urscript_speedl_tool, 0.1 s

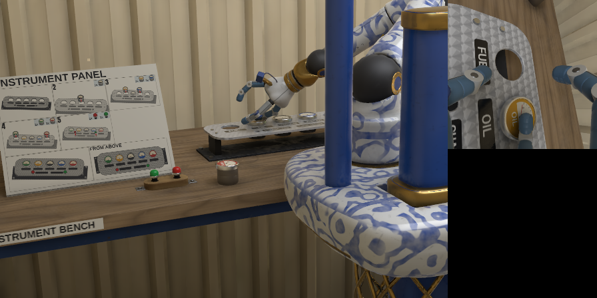R 54 446 1929, -76 57 33, 21 -26 94, 73, tips 0 -46 147, 40 23 147, -34 25 146. Base. Camera 554, -1 28 96, 100 4 0

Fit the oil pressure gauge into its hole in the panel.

speedl(in_tool([-0.056, -0.012, 0.046, 0.00, 0.00, 0.00]), a=5)
rq_move(119)
set_thumb([0.000, 0.000, 0.000])
set_index([0.000, 0.000, 0.000])
set_middle([0.011, 0.008, -0.003])
set_base([0.000, 0.000, 0.00])
